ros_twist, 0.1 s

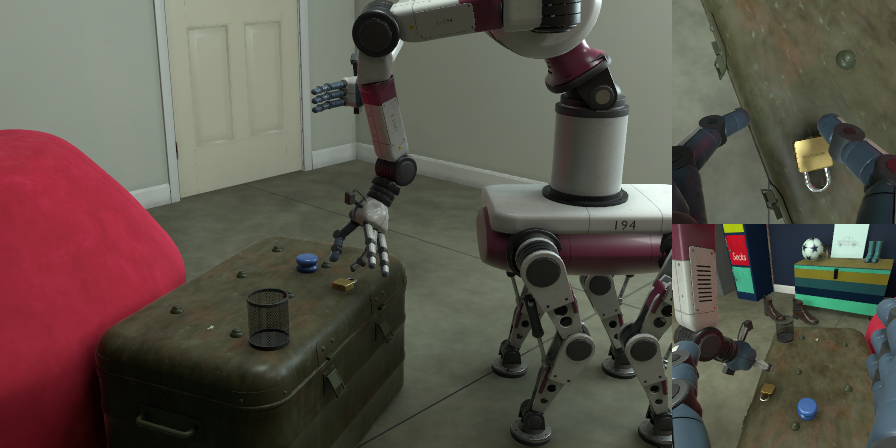R 603 -115 768, 26 96 -7, 97 -26 1, 126, tips 0 -75 145, 23 74 147, 0 74 147, -23 74 147. L 593 208 474, 48 40 -78, 66 -75 1, 51, tips 0 35 145, 23 -102 129, 0 -33 147, -23 -103 129. Camera 531 1829 1096, 5 -95 -32, -100 -5 -2

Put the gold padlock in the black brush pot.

right_twist: {linear: {x: 0.000, y: 0.000, z: 0.000}, angular: {x: 0.00, y: 0.00, z: 0.00}}
right_gripper: {position: 0.126}
right_thumb: {thumb_x: 0.000, thumb_y: 0.000, thumb_z: 0.000}
right_index: {index_x: 0.000, index_y: 0.000, index_z: 0.000}
right_middle: {middle_x: 0.000, middle_y: 0.000, middle_z: 0.000}
right_ring: {ring_x: 0.000, ring_y: 0.000, ring_z: 0.000}
left_twist: {linear: {x: 0.029, y: -0.114, z: -0.117}, angular: {x: -0.02, y: 0.06, z: 0.65}}
left_gripper: {position: 0.051}
left_thumb: {thumb_x: 0.000, thumb_y: 0.000, thumb_z: 0.000}
left_index: {index_x: 0.000, index_y: 0.000, index_z: 0.000}
left_middle: {middle_x: 0.000, middle_y: 0.000, middle_z: 0.000}
left_ring: {ring_x: 0.000, ring_y: 0.000, ring_z: 0.000}
